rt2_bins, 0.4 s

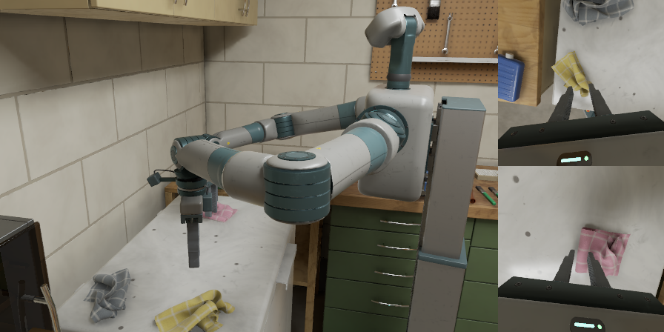R 667 -1 33, -1 0 -100, 0 -100 0, 32. L 432 501 161, 0 0 -100, 50 -87 0, 39. Base. Camera -34 1243 665, 38 -87 -30, -91 -40 1

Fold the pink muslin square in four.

0 128 128 125 128 128 128 191 128 128 128 128 128 128 177 128 128 128
